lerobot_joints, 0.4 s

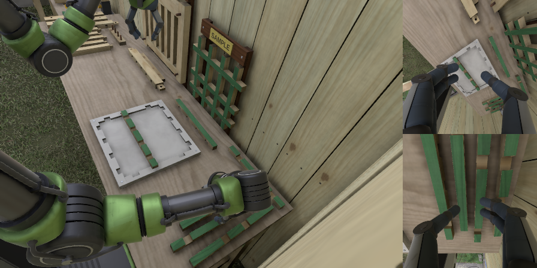R joints 15 8 83 39 -102 76, 491 -258 67, 0 1 -100, 7 -100 -1, 35, tips 0 -26 145, 12 26 147, -12 26 146. L joints 17 17 119 34 -107 143, 531 300 343, 0 0 -100, 78 -62 0, 40, tips 0 29 145, 12 -28 147, -12 -28 147. Torso joints 752. Base. Camera 228 -459 721, 43 53 -73, 84 -53 11
{"right_j1.pos": 14.8, "right_j2.pos": 7.5, "right_j3.pos": 82.7, "right_j4.pos": 39.0, "right_j5.pos": -102.2, "right_j6.pos": 75.7, "right_grip.pos": 28, "right_thumb_x.pos": 0.0, "right_thumb_y.pos": -26.5, "right_thumb_z.pos": 145.2, "right_index_x.pos": 11.5, "right_index_y.pos": 25.9, "right_index_z.pos": 146.6, "right_middle_x.pos": -11.5, "right_middle_y.pos": 25.8, "right_middle_z.pos": 146.5, "left_j1.pos": 17.4, "left_j2.pos": 17.2, "left_j3.pos": 118.9, "left_j4.pos": 33.8, "left_j5.pos": -107.4, "left_j6.pos": 142.9, "left_grip.pos": 32, "left_thumb_x.pos": 0.0, "left_thumb_y.pos": 29.1, "left_thumb_z.pos": 145.4, "left_index_x.pos": 11.5, "left_index_y.pos": -28.4, "left_index_z.pos": 146.7, "left_middle_x.pos": -11.5, "left_middle_y.pos": -28.4, "left_middle_z.pos": 146.7, "t1.pos": 751.8, "forward.pos": 0.0, "left.pos": 0.0, "turn_left.pos": 0.0}

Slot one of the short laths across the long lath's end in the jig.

{"right_j1.pos": 17.9, "right_j2.pos": 8.4, "right_j3.pos": 79.3, "right_j4.pos": 38.6, "right_j5.pos": -98.5, "right_j6.pos": 75.6, "right_grip.pos": 28, "right_thumb_x.pos": 0.0, "right_thumb_y.pos": -27.0, "right_thumb_z.pos": 145.1, "right_index_x.pos": 11.5, "right_index_y.pos": 25.3, "right_index_z.pos": 146.5, "right_middle_x.pos": -11.5, "right_middle_y.pos": 25.2, "right_middle_z.pos": 146.4, "left_j1.pos": 17.4, "left_j2.pos": 17.2, "left_j3.pos": 119.0, "left_j4.pos": 33.8, "left_j5.pos": -107.5, "left_j6.pos": 142.9, "left_grip.pos": 32, "left_thumb_x.pos": 0.0, "left_thumb_y.pos": 30.1, "left_thumb_z.pos": 145.3, "left_index_x.pos": 11.5, "left_index_y.pos": -28.5, "left_index_z.pos": 146.2, "left_middle_x.pos": -11.5, "left_middle_y.pos": -28.5, "left_middle_z.pos": 146.2, "t1.pos": 751.8, "forward.pos": 0.0, "left.pos": 0.1, "turn_left.pos": 0.0}
